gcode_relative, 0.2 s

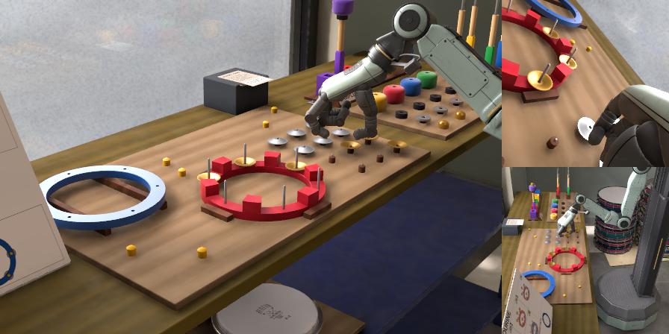R 528 37 825, 0 1 -100, 85 53 1, 28, tips 22 24 128, 22 89 130, 8 53 89, -13 48 80. Camera -97 1175 1320, 55 -74 -40, -80 -60 1

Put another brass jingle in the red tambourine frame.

G91 G1 X-6.6 Y-17.4 Z-13.1 A0.0 B0.0 C0.0 S28.5
